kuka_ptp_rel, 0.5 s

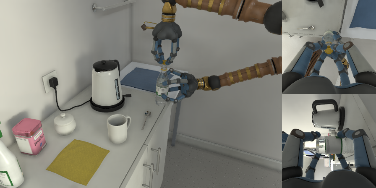R joints 5 68 -109 49 36 39 -94, 822 289 102, 21 98 0, -69 15 -71, 81, tips 0 -51 178, 52 -1 178, -2 49 178, -50 0 178. L joints -31 91 84 72 -89 -96 143, 825 292 246, -1 0 -100, 100 8 -1, 24, tips 0 21 178, 22 0 178, 0 -23 179, -22 0 178. Torso joints 306. Camera 0 777 619, 79 -35 -51, -39 -92 3

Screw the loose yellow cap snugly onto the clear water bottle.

R: GRIP(65.9)
L: PTP_REL {A1 -0.29, A2 -1.00, A3 0.26, A4 0.56, A5 0.88, A6 0.91, A7 -0.18}
L: GRIP(9.5)
L: SET_middle({middle_x 1.3, middle_y 0.0, middle_z 0.0})
L: SET_ring({ring_x 0.3, ring_y -1.1, ring_z 0.2})
